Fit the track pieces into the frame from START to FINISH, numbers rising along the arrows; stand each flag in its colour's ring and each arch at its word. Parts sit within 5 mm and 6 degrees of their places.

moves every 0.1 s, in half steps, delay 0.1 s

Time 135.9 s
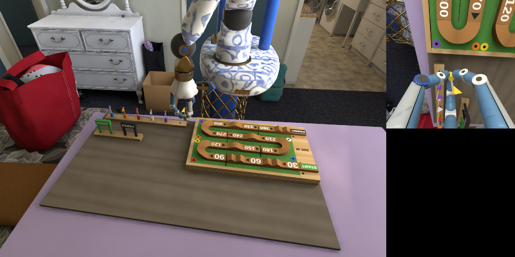C540 R497631421500600500437500422007t500489646i511506646m490506646e538499436

R528500449500576500500e562526469
R528500451500576500500
R526500451500576500500
R524500452498572501500
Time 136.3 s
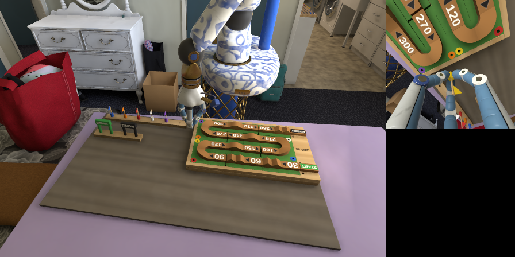C540 R503631411500600501406500466007t500489646i511506646m490506646e550504430

R522506459498562501500
R519514467500552500500
R512518477500536500500
R506518485500522500500
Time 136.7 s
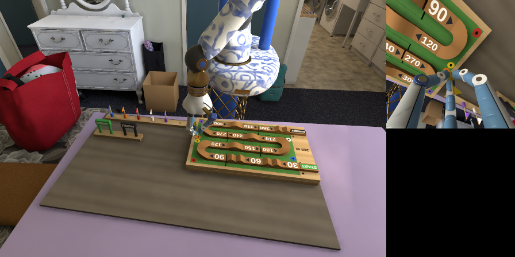C540 R508633403500600501400500508007t500489646i511506646m490506646e558510426

R504512494
hold
R501500502498500501500
hold
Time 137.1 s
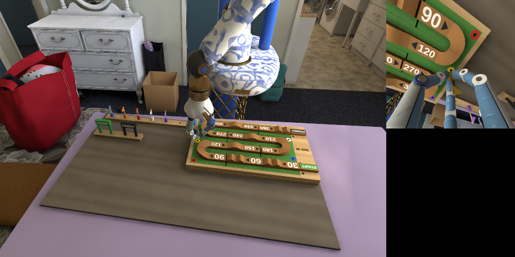C540 R508635402500600501401500514007t500489646i511506646m490506646e559513424

hold
hold
R500500500499498504500e515506499
R500502500499498511500e523506501
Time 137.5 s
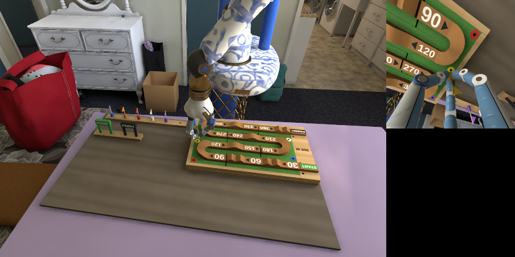C540 R508635402499600500401499514007t500489646i511506646m490506646e559512424

R502506499
R500510500
R500512500
R500512500
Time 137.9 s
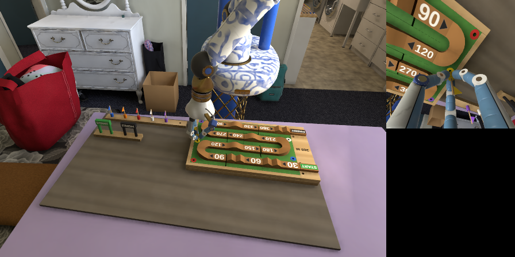C540 R508636402495600500401495514007t500489646i511506646m490506646e562514424

R500512500
R498512501
R500510500
R500506500
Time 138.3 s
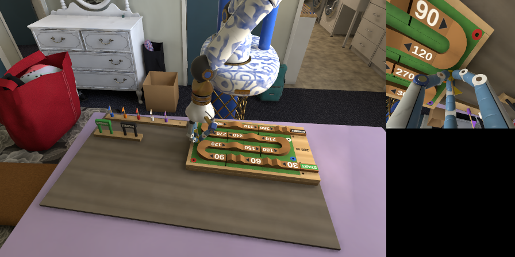C540 R508639402495600500401495514007t500489646i511506646m490506646e561515423

Ri491496495m508494495
hold
hold
Rt500504498i495498498m505497498
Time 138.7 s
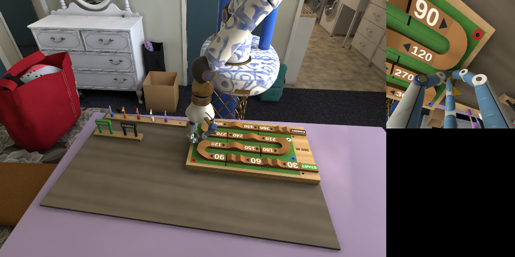C540 R508639402495600500401495514007t500489646i510506646m489505646e561515422

R500498500t500501500i500499500m501500500
Rt500499500i501500500m499501500
Rt500498500i501501500
Rt500498499i502501499m498501499
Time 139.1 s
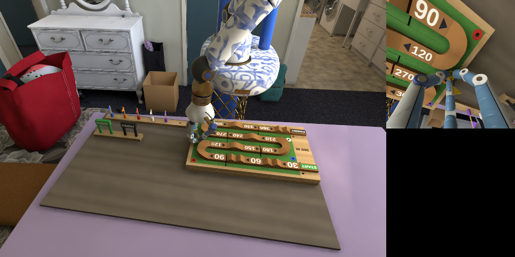C540 R508639402495600500401495514010t500488647i512507646m488506647e561515422

R500496500t500497500i502501500m498501500
R500486500t500495500i505503500m496503500
R501472502t500495500i503502500
R501450502i502502500
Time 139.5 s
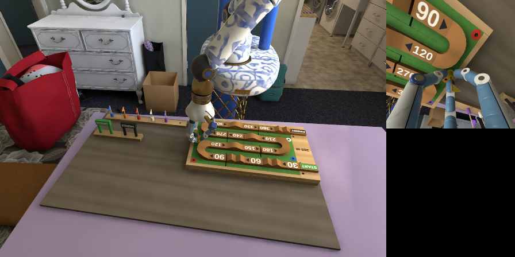C540 R508637402495600500401495514017t500484647i515508646m486508646e561515423

R498430501
R497426503500496500500e521466537
R494436506502492499500e515470533
R486458515502480499500
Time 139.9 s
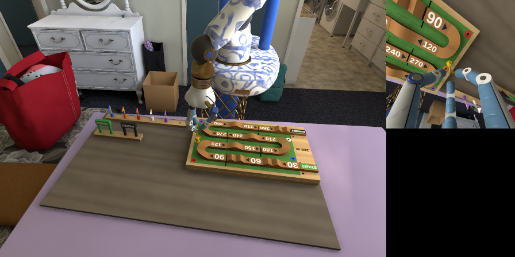C540 R508624402495600499401495512021t500481646i516510646m484509646e564508430

R475480525502466499500
R464494537502448499500i501500500
R455498548501436497500i501500500
R448498555501428497500i501500500
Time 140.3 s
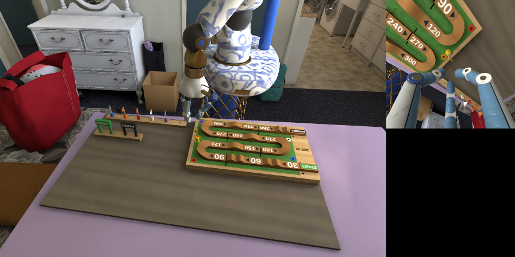C540 R502620408496600499402496483021t500481646i516510646m484509646e559502434

R446500560501424497500i500500501
R445500558504420499500e431482520
R445500558504422499500e437488519
R447508557504422499500e436492517
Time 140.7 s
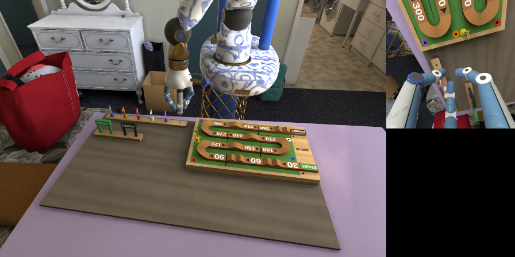C540 R491620420499600498425498434022t500481646i516510647m484509646e543496439

R449518557502424499500e432498516
R455532548502434499500
R462542540503446501500
R473538528503462501500
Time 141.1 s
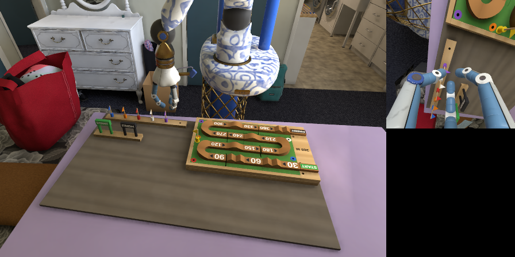C540 R481625430501600499466499406022t500481646i516510647m484509646e529496442

R485528518503476501500
R494512508
R499504503500496500500
hold
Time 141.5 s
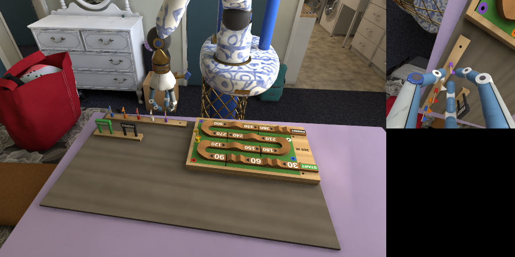C540 R478629433500600500481500402022t500481646i516510647m484509646e521498441

hold
R502506499500502500500
R502516499
R499530498
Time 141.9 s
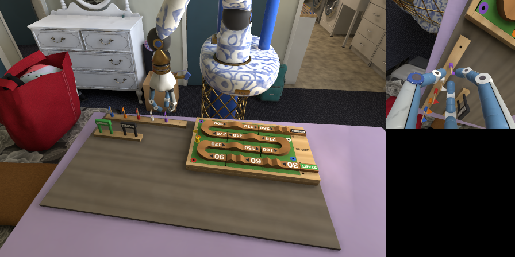C540 R478630434500600500481500402022t500481646i516510647m484509646e521499441

R499538498
R500540500
R500538500
R500530500
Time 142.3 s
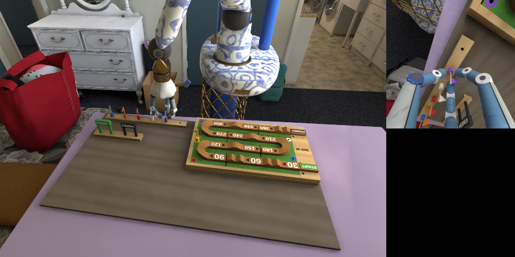C540 R478638433500600501481501402022t500481646i516510647m484509646e516503438

R500522500t500502501i497498500m502499501
R500512500t500504501i495497500m504498501
R500506500t500505500m504498500
Rt500506500i495497500m505497500
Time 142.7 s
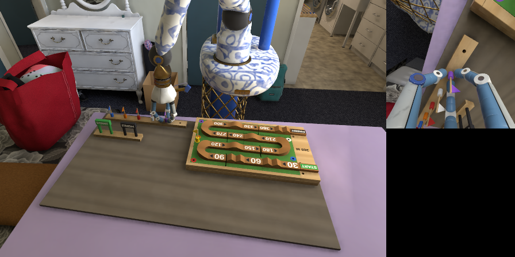C540 R478642433500600500481500402016t500484647i513508647m486508647e512506437

Rt500506500i495497500m505497500
Rt500505500i495497500m505497500
Rt500502498i497498498m503498498
Rt500505496i493496495m507496495
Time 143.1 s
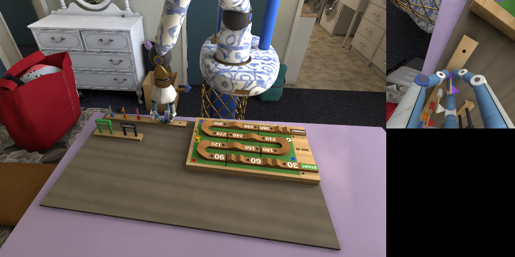C540 R478642433500600500481500402009t500488648i510506648m489507648e512506437

Rt500508495i489494493m511493493
R500498500i490494494m510494494
R500488500
R502476499
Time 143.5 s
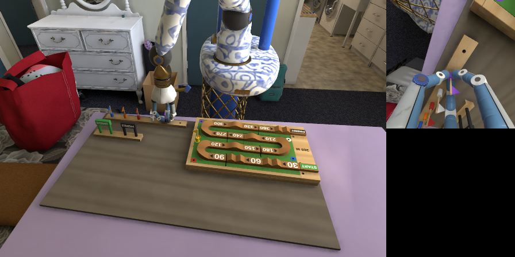C540 R478642433500600500481500402007t500489646i510505647m490506647e512506437

R506456500500508500500
R513446500500518500500
R526452496500532500500
R535470493500546500500e555484495
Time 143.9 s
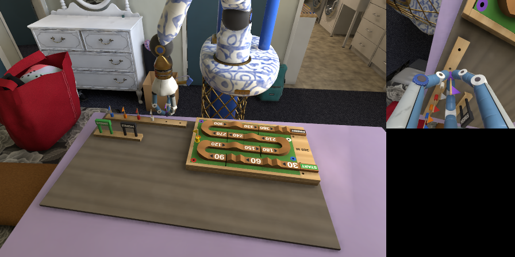C540 R480633433500600500472500404007t500489646i510505647m490506647e518501440

R546486491500560500500e554492486
R553496493500570500500e553496487
R557500494499574498500e553498487
R558500492499576498500e553500489
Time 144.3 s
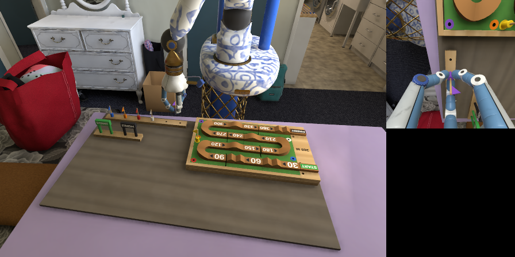C540 R489631432500600500433500426007t500489646i510505647m490506647e530498438

R558500492501576497500
R558500492502576499500
R556500492500574500500
R554502493500572500500
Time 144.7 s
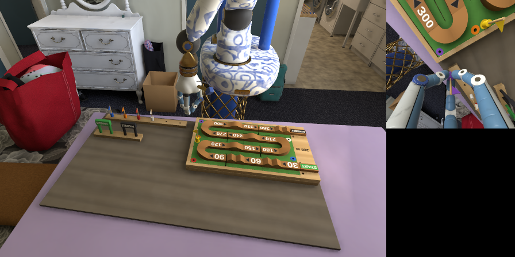C540 R502630430500600500404500471007t500489646i510505647m490506647e541498437

R546508493499562498500
R538514494499550498500
R526518496500536500500
R518518498500522500500
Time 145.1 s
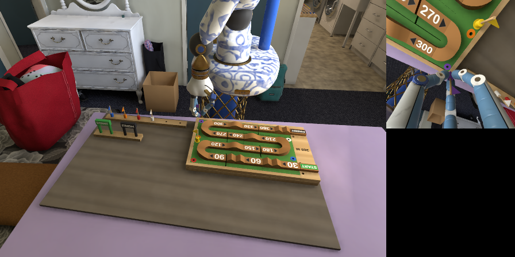C540 R511633429500600500401500512007t500489646i510505647m490506647e550499436

hold
hold
R500500500
hold
hold
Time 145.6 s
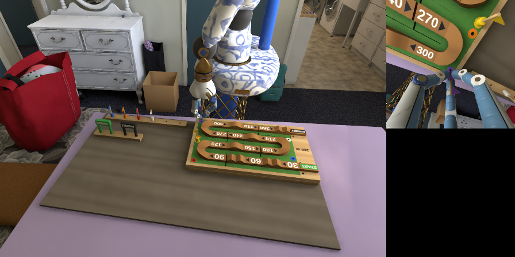C540 R512635429500600500402500519007t500489646i510505647m490506647e550500434

R498500501501502502500
R500502500501504502500
R500506500
R500510500
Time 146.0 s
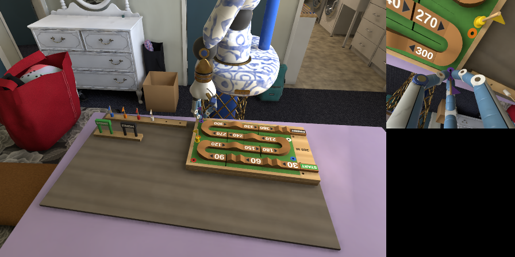C540 R512635429499600501402499520007t500489646i510505647m490506647e551500434

R498512501501500502500e504512486
R500512500e504514486
R502512499e499510490
R500512500e493508492
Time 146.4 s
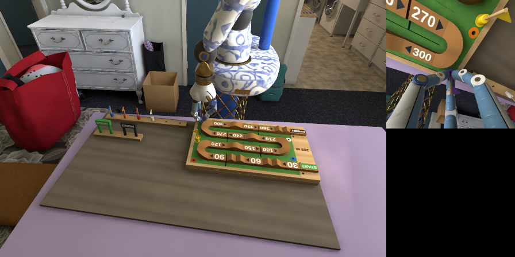C540 R512637429498600501402498520007t500489646i510505647m490506647e551503432

R500510500e494508494
R500506500e494504496
Re497502499
R500500500
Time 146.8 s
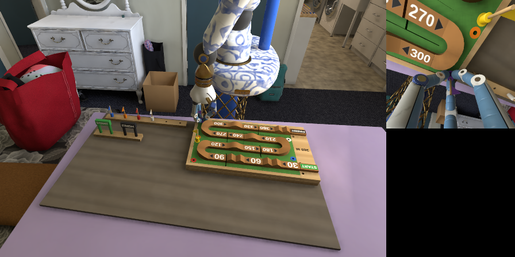C540 R512639429498600501402498520007t500489646i510505646m490506646e550504430

hold
hold
Rt500507497i490496494
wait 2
Rt500504498i494497497m506496497
R499498498t500501500i499499500m501499500
Rt500499500i501500500m499500500
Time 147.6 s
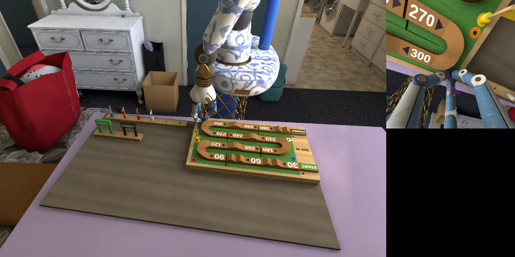C540 R512639429498600501402498520007t500489646i510506646m490506647e550504430

R500498500t500498500i501501500m499501500
Rt500498499i502501499m498501499
R500496500t500497500i502501500
R500484500t500495500i505503500m496502500
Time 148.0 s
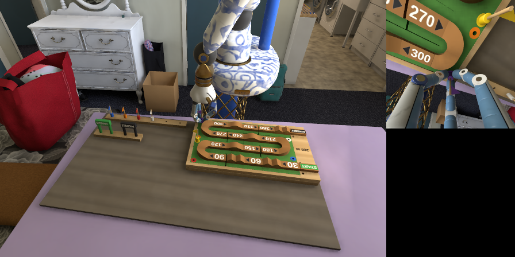C540 R512639429498600501402498520011t500486646i511506647m488507647e550504431

R500468500t500497500i503502500m497501500
R500444500t500493500i507504500m493504500
R498426501502498499500
R494426502502492499500
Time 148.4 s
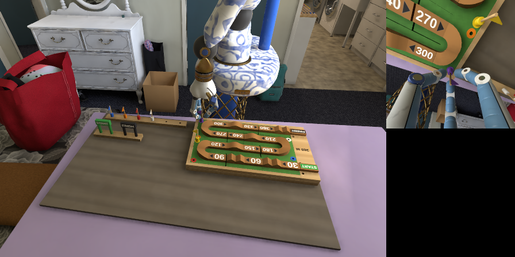C540 R512632429498600501402498520020t500482646i515509646m484509646e553499436

R486438502502482499500
R472464505500466500500
R456484508500450500500
R444496508502434499500e450498495
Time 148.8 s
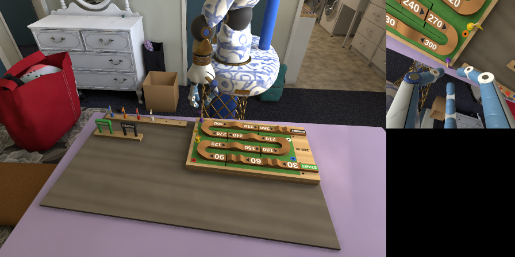C540 R509620430499600501400499507030t500477646i520511646m480512646e555492446

R435498508502422499500e443500493
R432500512500416500500e436500498
R430500512500416500500
R432500512500416500500
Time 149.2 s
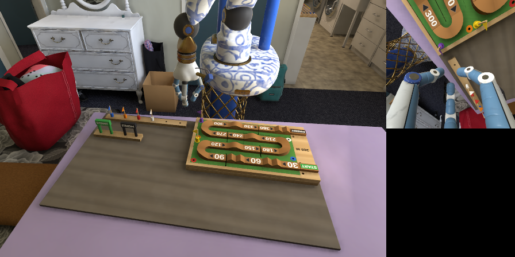C540 R497619431500600500410500456030t500477646i520511646m480512646e543491446

R432500510500416500500
R432500510500416500500
R432500512501418502500
R434506511501416502500
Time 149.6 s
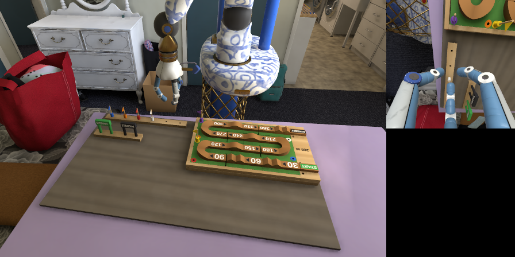C540 R482619433500600500451500413030t500477646i520511646m480512646e530492447

R434516511500418500500
R440532509500428500500
R450546508500440500500e440532490
R468542504501458502500
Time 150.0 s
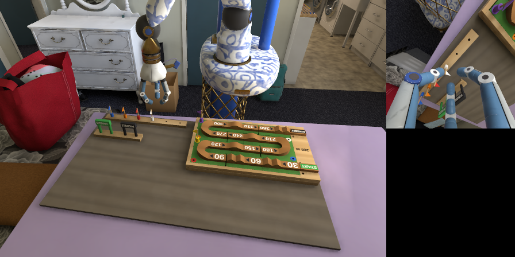C540 R469623435501600500506500400030t500477646i520511646m480512646e517496448

R480530502501474502500
R492514502498488501500
R498504501498496501500
hold
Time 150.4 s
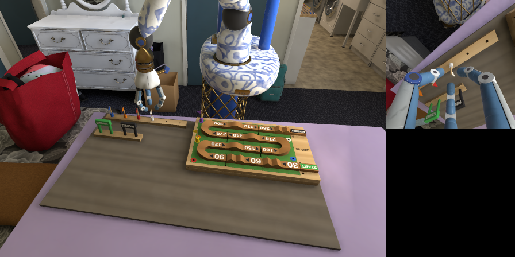C540 R464630436501600500528500404030t500477646i520511646m480512646e509500446

hold
R500506500
R499516498
R499528498
